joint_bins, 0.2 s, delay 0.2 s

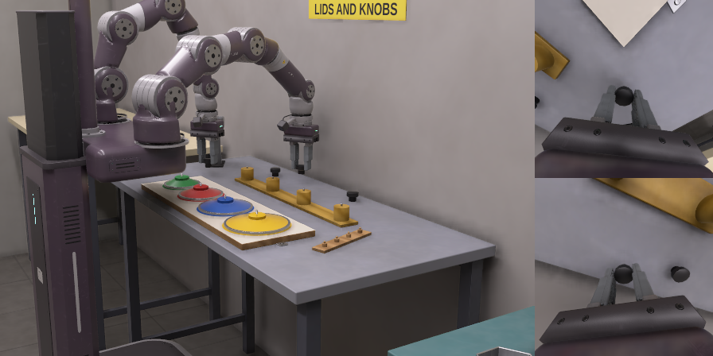R joints -16 54 17 57 0 51 -13, 569 -46 53, 1 0 -100, -49 87 0, 31. L joints 0 17 38 106 0 19 33, 380 190 52, 0 0 -100, -55 83 0, 31. Torso joints 623. Base. Camera -602 -1731 512, 51 82 -24, 85 -53 -1

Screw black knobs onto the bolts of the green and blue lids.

128 125 126 130 128 131 128 58 128 124 126 130 128 132 128 58 128 128 128 128
